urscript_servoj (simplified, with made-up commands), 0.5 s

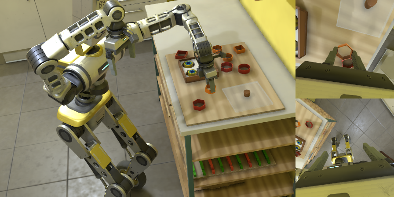R joints 161 28 -115 87 -31 107 -126, 315 -131 417, 0 0 -100, 0 -100 0, 110. L joints 104 50 -104 100 -89 85 93, 476 255 86, 10 8 -99, 70 -72 1, 45. Torso joints 336. Base. Camera 1130 -1105 1247, -47 63 -62, 85 52 -11
right: servoj([2.8015, 0.4829, -2.0142, 1.5146, -0.5354, 1.8729, -2.1954])
right: rq_move(0)
left: servoj([1.8173, 0.8807, -1.8197, 1.7510, -1.5584, 1.4852, 1.6298])
left: rq_move(150)
set_torso([0.336])
set_base([0.000, 0.000, 0.0000])

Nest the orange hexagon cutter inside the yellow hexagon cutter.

left: servoj([1.8783, 1.4222, -1.8088, 2.1762, -1.6219, 1.5904, 1.4754])
left: rq_move(157)
set_base([0.000, 0.000, -0.0001])
